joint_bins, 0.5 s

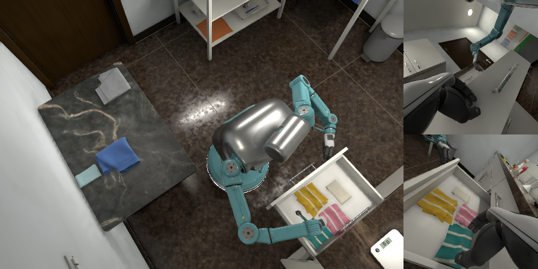R joints 109 27 -81 92 90 -68 -12, 596 -38 793, 3 -15 -99, 25 96 -13, 60, tips 15 9 125, 21 84 125, 4 84 125. L joints 140 144 -147 121 -31 47 70, 364 321 681, 56 -49 -67, -50 45 -74, 12, tips 15 -33 124, 21 -61 126, 5 -59 125. Torso joints 77. Base. Camera 409 -541 2409, -32 19 -93, 58 82 -3

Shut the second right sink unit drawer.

128 128 128 128 128 128 128 160 128 128 128 128 128 128 128 128 128 157 137 128 124 94 134 164 37 128 128 128 128 128 128 127 127 128 128 128 128 128
